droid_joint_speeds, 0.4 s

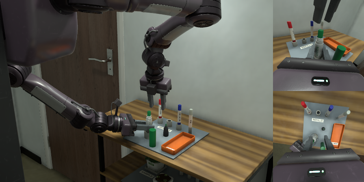R joints 78 41 -109 96 -53 -21 -42, 500 -175 147, 24 3 -97, 5 -100 -2, 40. L joints 16 1 -68 46 17 22 -154, 486 -151 57, 67 -72 -18, -73 -68 -1, 23. Torso joints 944. Base. Camera -541 -726 639, 80 50 -34, 52 -85 -1

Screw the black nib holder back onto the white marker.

[-0.21, -0.44, 0.05, -1.03, -0.20, 0.59, 0.00, 0.64, 0.00, 0.01, 0.00, 0.01, 0.00, 0.00, 0.00, 1.00, 0.000, 0.000, 0.000, 0.000]
